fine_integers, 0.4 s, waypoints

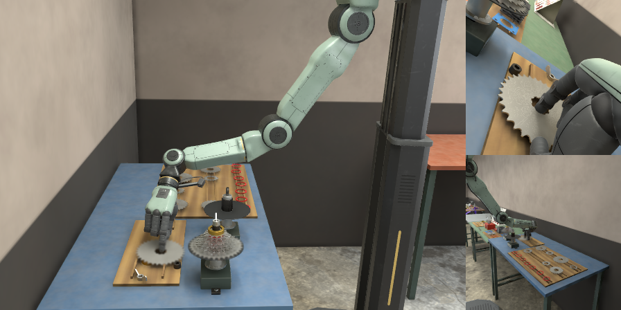R 613 289 28, 4 24 -97, 7 97 24, 21, tips 21 33 133, 30 95 154, 8 53 90, -14 48 80. Base. Camera 297 1452 678, 9 -95 -30, -99 -10 2
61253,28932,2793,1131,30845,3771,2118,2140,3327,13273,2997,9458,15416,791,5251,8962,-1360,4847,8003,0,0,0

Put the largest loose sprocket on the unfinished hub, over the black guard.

61274,28940,2373,1132,30827,3659,586,2237,3838,12857,2893,7814,15316,788,5250,8926,-1361,4869,7999,2,0,1
